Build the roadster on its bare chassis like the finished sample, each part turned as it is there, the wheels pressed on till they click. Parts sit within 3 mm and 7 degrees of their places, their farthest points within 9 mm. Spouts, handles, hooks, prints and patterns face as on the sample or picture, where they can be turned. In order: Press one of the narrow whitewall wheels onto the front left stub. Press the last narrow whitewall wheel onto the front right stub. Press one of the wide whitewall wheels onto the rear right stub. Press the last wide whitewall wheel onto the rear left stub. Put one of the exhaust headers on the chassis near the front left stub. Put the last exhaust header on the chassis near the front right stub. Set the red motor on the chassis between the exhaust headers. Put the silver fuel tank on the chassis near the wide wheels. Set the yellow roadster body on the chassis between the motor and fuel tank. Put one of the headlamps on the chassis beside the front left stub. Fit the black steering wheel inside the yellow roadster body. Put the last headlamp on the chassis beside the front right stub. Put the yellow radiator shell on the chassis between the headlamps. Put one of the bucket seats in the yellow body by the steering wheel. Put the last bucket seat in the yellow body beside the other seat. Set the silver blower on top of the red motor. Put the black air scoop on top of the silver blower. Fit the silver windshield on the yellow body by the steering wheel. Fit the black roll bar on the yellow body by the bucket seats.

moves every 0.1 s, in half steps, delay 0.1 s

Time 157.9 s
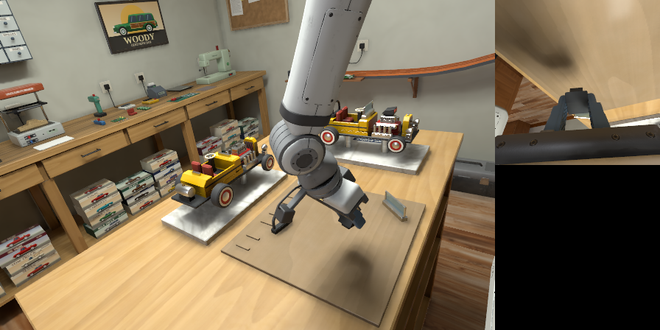C526 R535595366545585527447501585029e545462329

R431452599500486500500
R431454599503488501500
R430456600503488501500
R430458600503488501500
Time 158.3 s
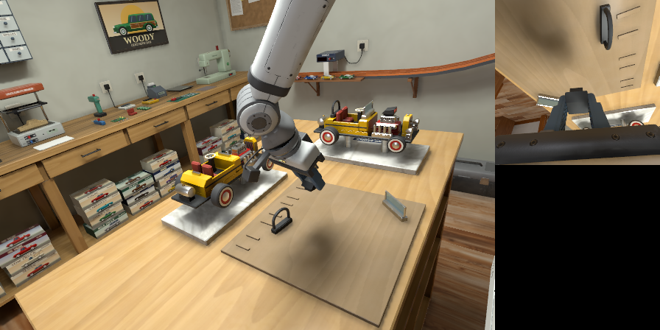C526 R519584389542585531439501579029e544465335

R431462602500486500500
R431464602500486500500
R429468603503486501500
R427472604503486501500
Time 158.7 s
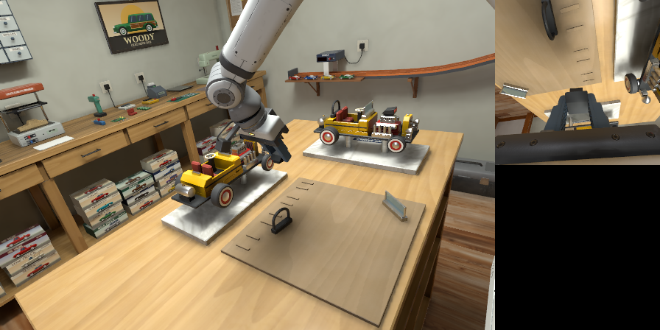C526 R506577408540585534432502574029e541470342

R427476604503486501500
R427482604502486499500
R430494600502488499500
R436508591503488501500
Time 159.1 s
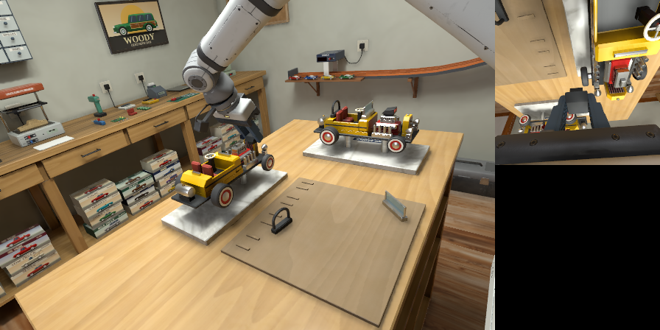C526 R491571430536585538426502567029e533482352

R455522563
R477528534
R490520512
hold
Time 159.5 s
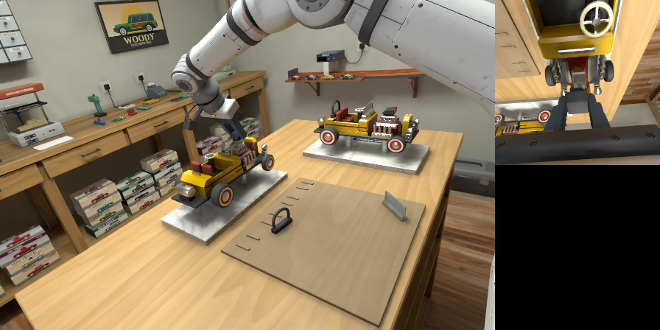C526 R481576444534585541422501563029e526498360

hold
hold
hold
R501506502
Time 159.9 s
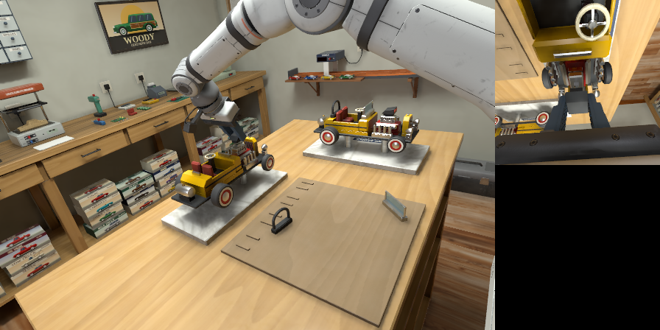C526 R481576444534585541422501563029e526497360

R501512502
R501518502
R500518500
R502516499
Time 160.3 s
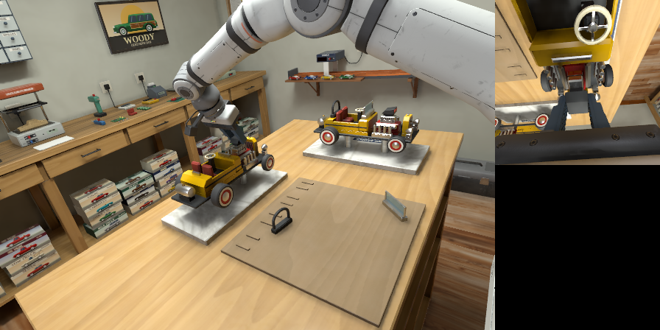C526 R481579445534585541422501563029e526499361

R500514500
R500512500499498498500
hold
hold
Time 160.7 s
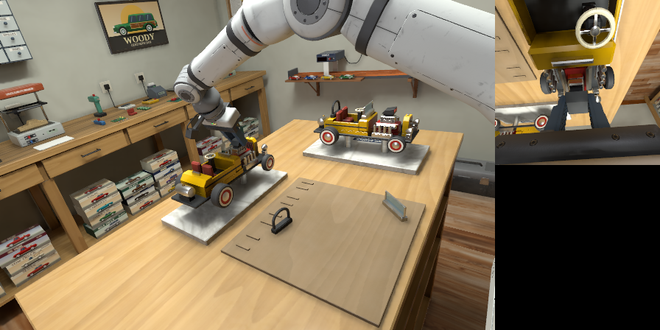C526 R481580444534584541422501563029e526499361

R500504500
R500500500500500500510
R500500500500500500509
hold
hold
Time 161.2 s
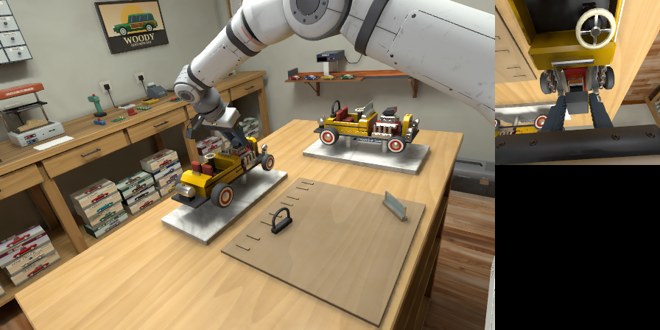C526 R481580444534584541422501563038e526499361

hold
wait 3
R500482500
R500462500
R502440499
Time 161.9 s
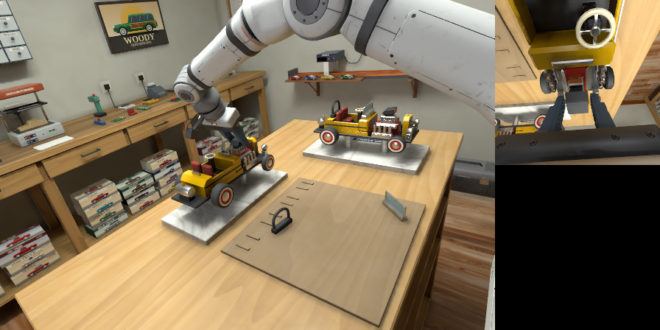C526 R481579445534584541422501563038e526499361

R506432495
R527436482498504505500
R552448465496510511540
R581468448494516519540
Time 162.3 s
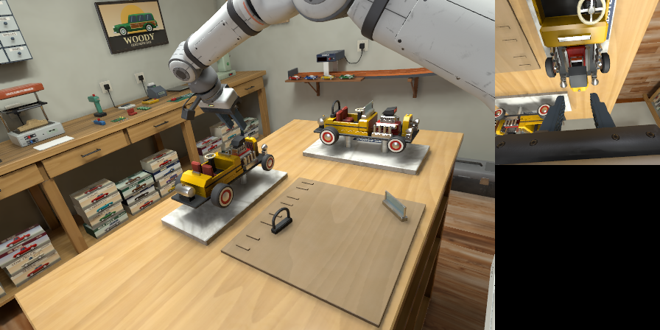C526 R483566443533585541423500563038e529492358

R596490436491520527540
R603510433488524530540
R604522430488526529535
R602530431486526525500
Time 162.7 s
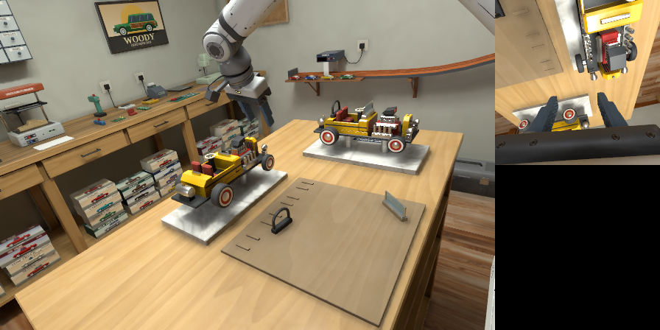C526 R501563431523592532433491573064e546472350

R600534432485524523500
R601538434485522523500
R599542434487522522500
R597544435486524521500
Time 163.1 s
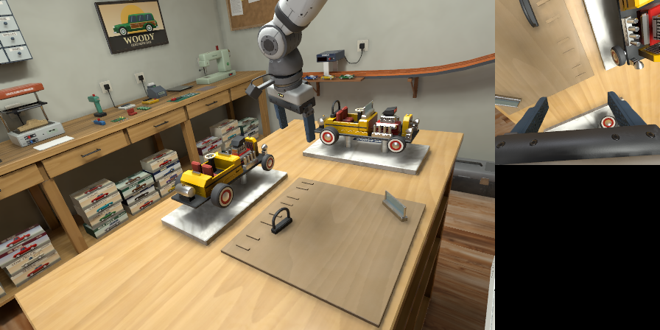C526 R522570417510597520449488585090e561461342

R596548436485524519500
R596552438483524520500
R596554438483524520500
R595558439482524518500
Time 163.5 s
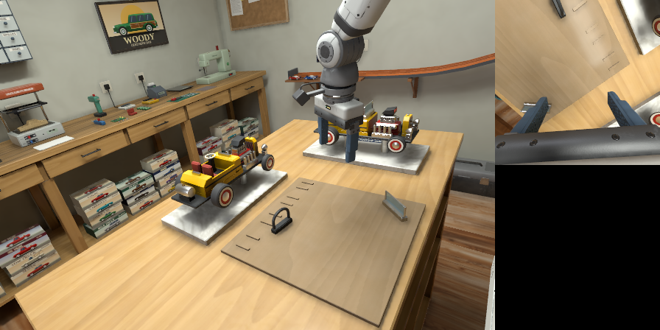C526 R545582401495600508468491594090e575455338

R589562442483522515500
R582568450486518512500
R572568457488512508500
R547558469493506504500
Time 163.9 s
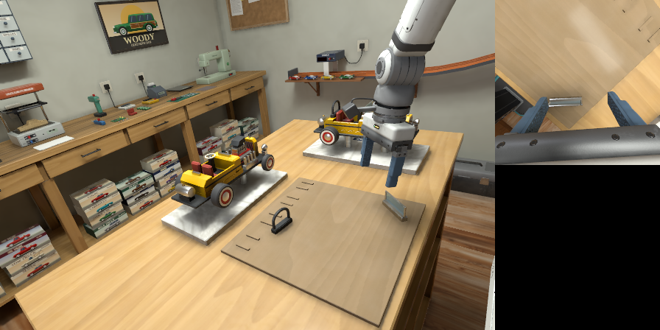C526 R561593391486599499482498598090e581456342

R523544484496502502500
R508524494
hold
hold
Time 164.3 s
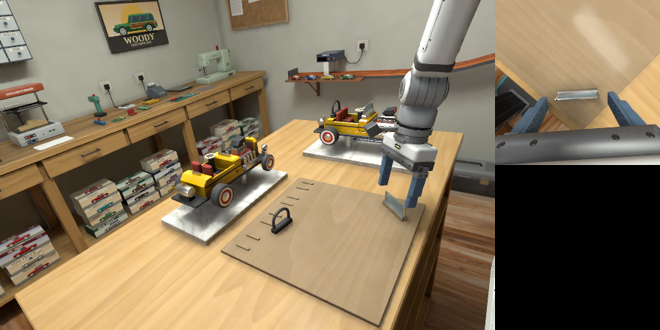C526 R568603386483599496485501599090e583460350

hold
R498514501
R496528500
R497540499
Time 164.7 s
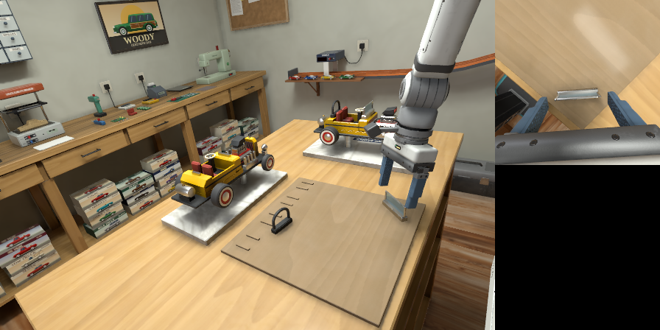C526 R568604386483599496485501599090e583461351

R500542500
R502534499
R500522500
R500510500
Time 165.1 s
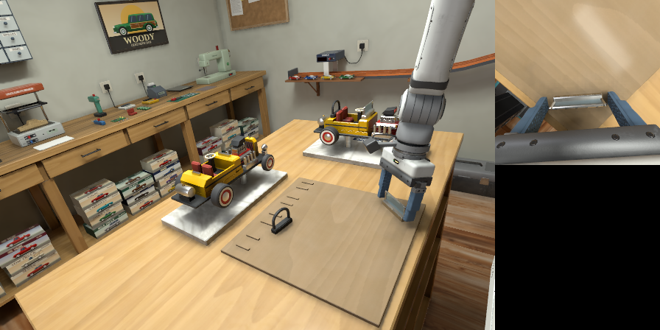C526 R567612386483599496485501599090e582466359

hold
hold
R500498500500500500460
R500500500500500500460
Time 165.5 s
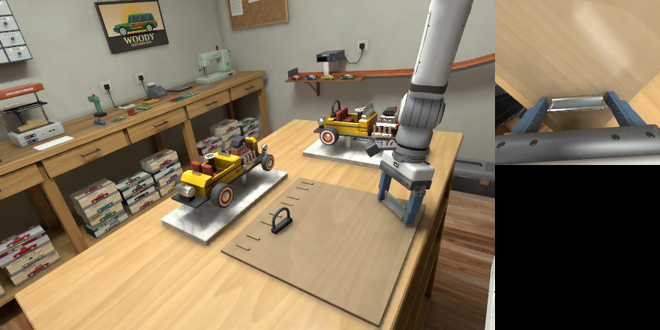C526 R567613386483599496485501599090e582466360

R500500500500500500460
R500500500500500500460
R499500498500500500490
R499500498500500500490
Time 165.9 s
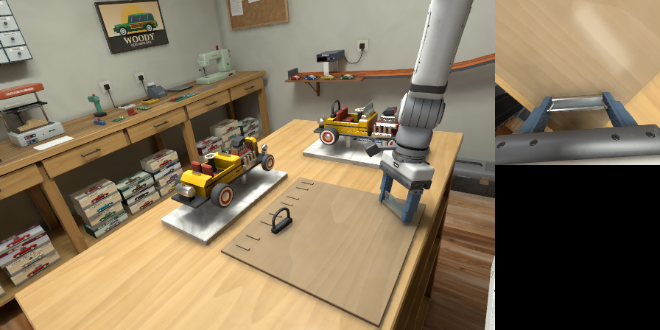C526 R567613386483599496485501599076e582466360

R500498500500500500490
hold
hold
R500500500
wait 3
R493482504
